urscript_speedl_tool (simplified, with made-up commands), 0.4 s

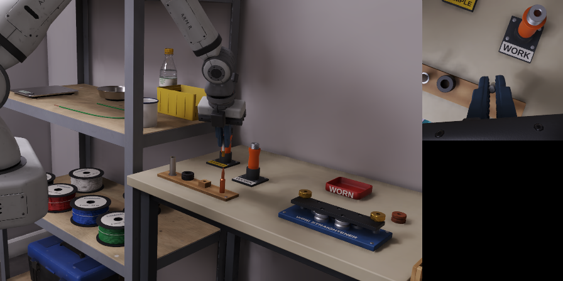R 49 323 1217, 11 92 38, 96 0 -28, 7. Base. Camera 449, 1 26 97, 100 -5 0

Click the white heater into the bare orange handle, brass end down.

speedl(in_tool([0.130, 0.127, -0.018, 0.00, 0.00, 0.00]), a=5)
rq_move(254)
set_base([0.000, 0.000, 0.000])
